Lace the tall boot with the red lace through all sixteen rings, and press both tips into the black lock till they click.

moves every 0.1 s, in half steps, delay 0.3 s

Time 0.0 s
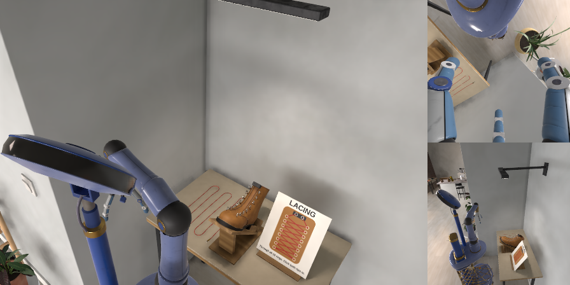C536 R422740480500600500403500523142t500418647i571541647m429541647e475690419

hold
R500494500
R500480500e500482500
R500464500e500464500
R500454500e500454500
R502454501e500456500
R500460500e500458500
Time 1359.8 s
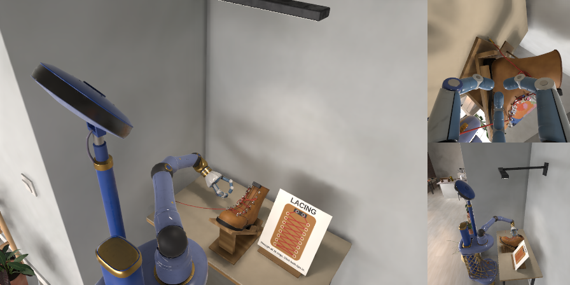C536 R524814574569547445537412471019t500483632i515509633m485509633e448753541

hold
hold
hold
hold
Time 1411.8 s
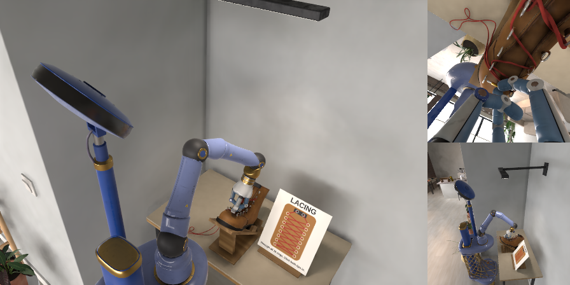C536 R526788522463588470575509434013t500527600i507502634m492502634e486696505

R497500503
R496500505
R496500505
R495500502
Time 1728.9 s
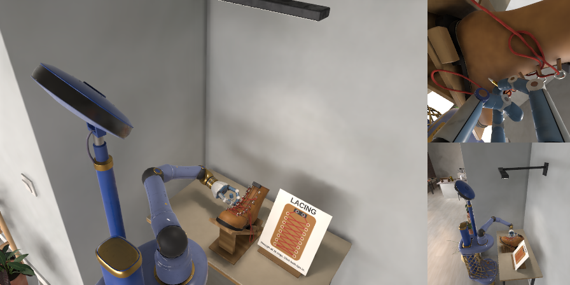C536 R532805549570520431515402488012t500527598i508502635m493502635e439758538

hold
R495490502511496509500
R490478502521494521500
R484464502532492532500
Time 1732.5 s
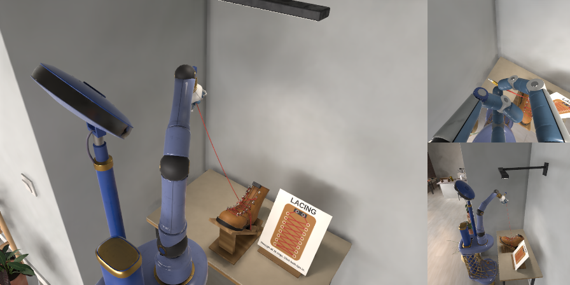C536 R482674571508572569580537453012t500526597i508503635m493502635e472680464

R490450513521500498500
R496474509
hold
hold
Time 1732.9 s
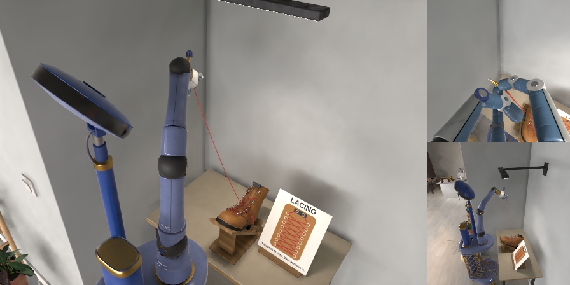C536 R479658574509557582581544461012t500526597i508503635m493502635e470680465

hold
hold
hold
hold
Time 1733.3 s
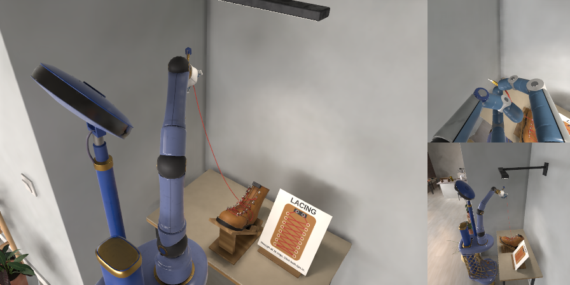C536 R479658575509556582581544461012t500526597i508503635m493502635e470680466

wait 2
R499482502507498499500
R500466504513498499500
R499456506516500498500
R499454508519500497500
R498452510521500496500
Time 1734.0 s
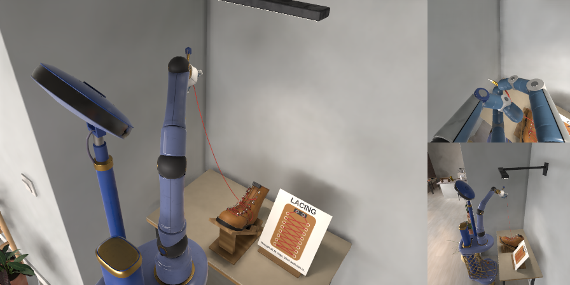C536 R479655575509553584581545463012t500526597i508503635m493502635e470680466

R500450509521498498500
R500450509519498497500
R500452511519500497500
R500458509517500497500
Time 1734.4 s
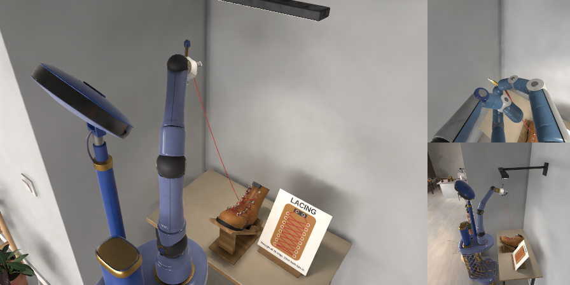C536 R479644577509540591582549470012t500526597i508503635m493502635e469680467

R502466505514500498500
R500480504509500500500
R501492503
hold
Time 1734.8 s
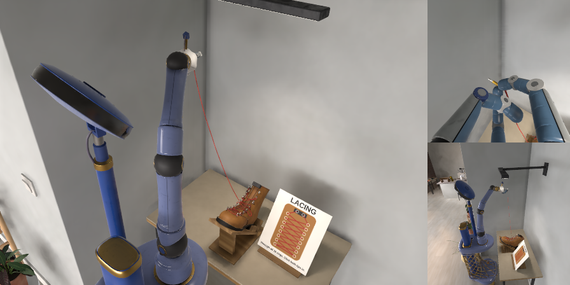C536 R479636579510530595583550476012t500526597i508503635m493502635e467680469

hold
hold
hold
hold
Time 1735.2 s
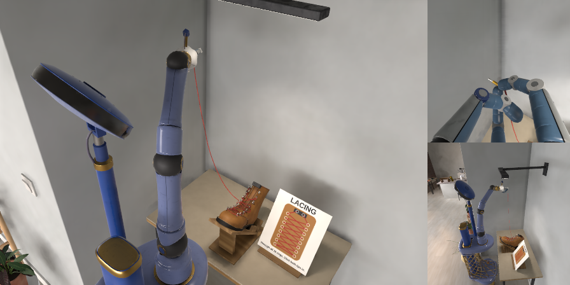C536 R479634579510528596583551477012t500526597i508503635m493502635e467680469

hold
hold
hold
R500508500e501508498
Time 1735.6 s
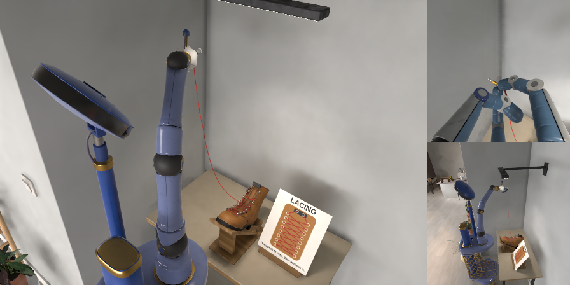C536 R479634579510528596583551477012t500526597i508503635m493502635e467680469

R500520500e501520498
R500532500e500534500
R500544500e508540493
R501554498e522542481
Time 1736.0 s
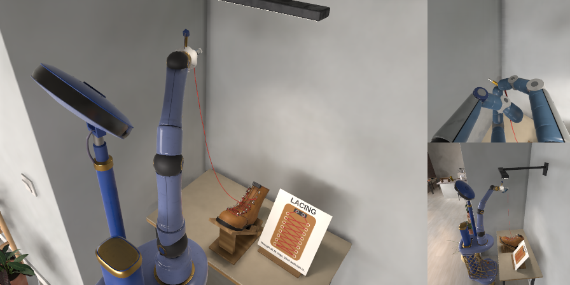C536 R479635579509528596583551477012t500526597i508503635m493502635e467682469

R501548498e515542487
R501542498e503542497
R500540500e498542499
R498542499e501542498
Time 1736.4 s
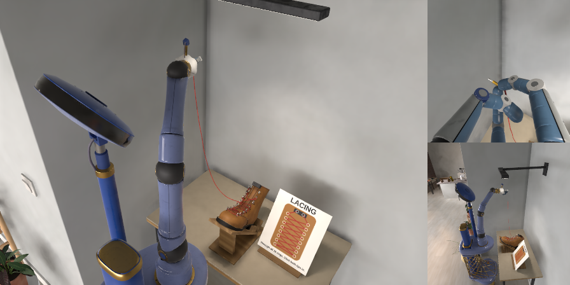C536 R479646579509527596583551477012t500526597i508503635m493502635e470690466

R501542498e500542500
R500542500e497544501
R500542500e500542500
R500540500e500540500
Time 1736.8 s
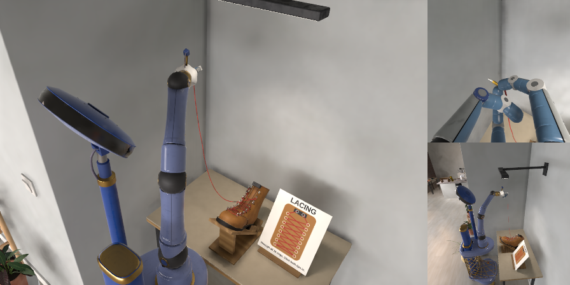C536 R479654579510528596583551477012t500526597i508503635m493502635e470699466

R500540500e500540500
R500540500e500542500
R500540500e499542502
R501534498e489542510
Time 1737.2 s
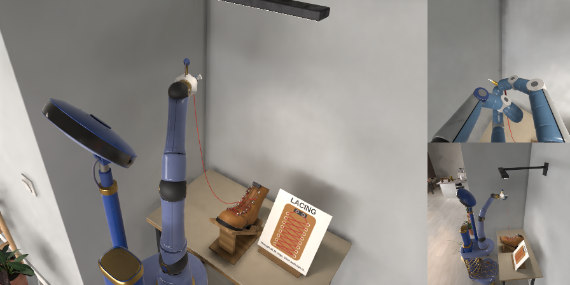C536 R479663579510528596583551477012t500526597i508503635m493502635e469708466

R500524500e478540519
Re485522515
hold
hold
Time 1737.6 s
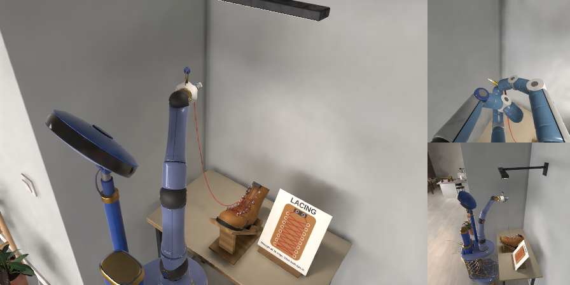C536 R479671579510528596583551477012t500526597i508503635m493502635e467717468

hold
hold
hold
hold
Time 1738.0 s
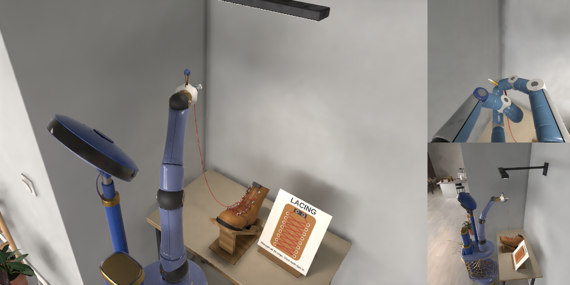C536 R479671579510528596583551477012t500526597i508503635m493502635e467717469

hold
hold
hold
R496520498491494491500
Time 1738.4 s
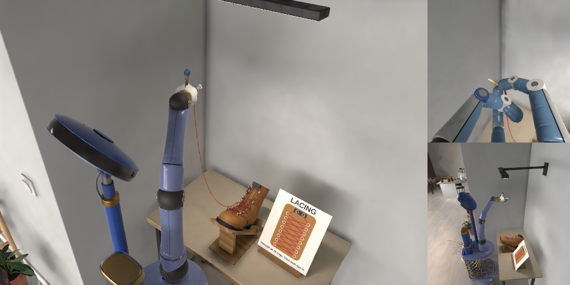C536 R479671579510528596583551477012t500526597i508503635m493502635e467717469

R494544499479486479500
R491564500467480470500
R488578501461476465500
R487586501458472461500
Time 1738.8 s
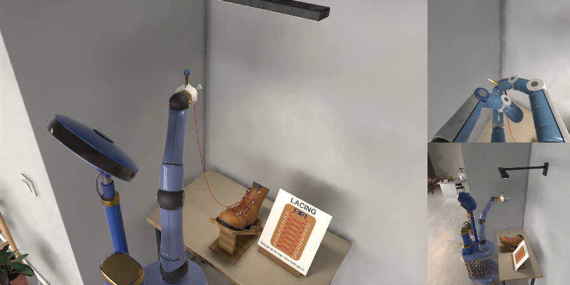C536 R478674579508532595586546477012t500526597i508503635m493502635e466717469

R487586499456472461500e474510543
R491588496457470463500e477510540
R494590495458464466500
R503590488461460469500
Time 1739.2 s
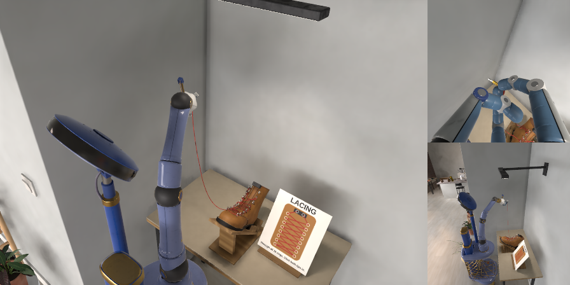C536 R476694579504558581599511488012t500526597i508503635m493502635e462719476

R506592487463456470500
R505592485464456473500
R507592484462456472500
R507592484462454472500
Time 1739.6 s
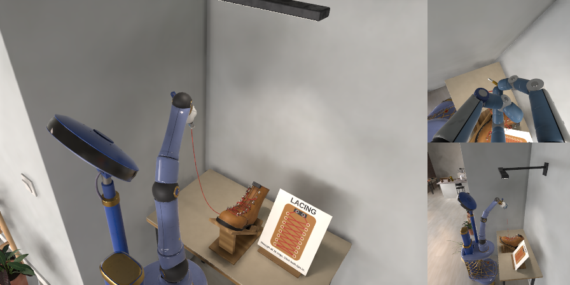C536 R475714577499578562598487517012t500526597i508503635m493502635e461720480

R509590484464454473500
R513582486467452476500
R518572484471448481500
R523560484478444486500
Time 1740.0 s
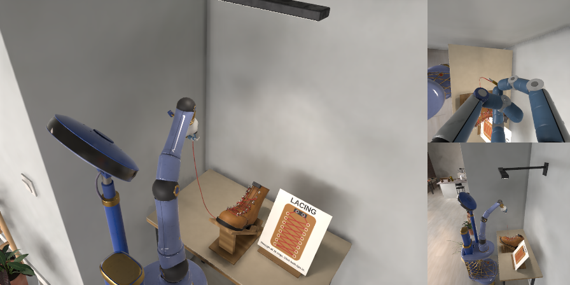C536 R476731574499590543585478548012t500526597i508503635m493502635e460720482

R525550483483440490500
R526546485484440493500
R530546487483438490500e500506520
R531548485483438490500e499508522
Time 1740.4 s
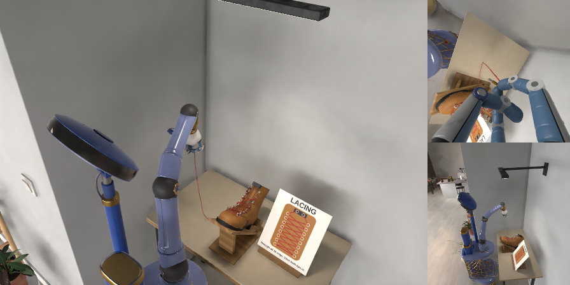C536 R481747569498597523551481584012t500526597i508503635m493502635e461721484

R529546484484438493500e503506519
R531544485484440493500
R534544489484438491500
R542548488490440489500
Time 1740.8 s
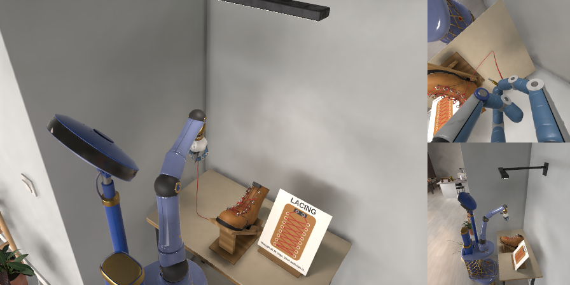C536 R486756567497599512513489598012t500526597i508503635m493502635e462722488

R552552491498440486500
R567554493505440485500
R577554495509438484500
R581552495512440483500
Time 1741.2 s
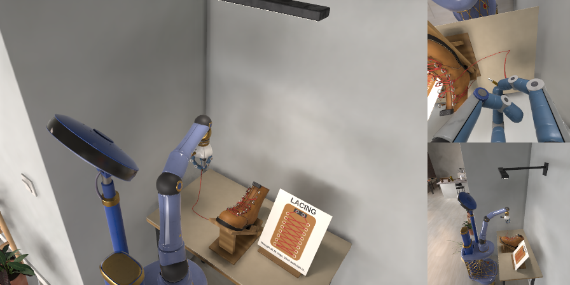C536 R494767564501600502469498595012t500526597i508503635m493502635e464722489

R583550491513442482500
R582546478516462479500
R580540464522482479500
R573530454524496480500
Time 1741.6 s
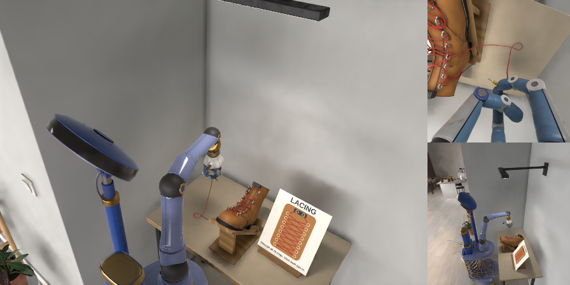C536 R513780563510599512427499568012t500526597i508503635m493502635e467721484

R567524453521500483500
R558518458
R555512461
R551508464
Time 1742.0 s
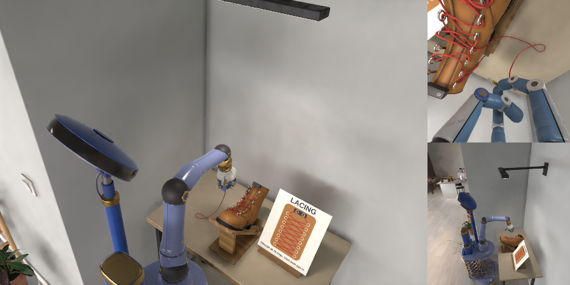C536 R528787556521594526422500562012t500526597i508503635m493502635e471718471

R548506462
R538504460488502508500
R530504458474502519500e505512568
R521506459463500529500e511524602
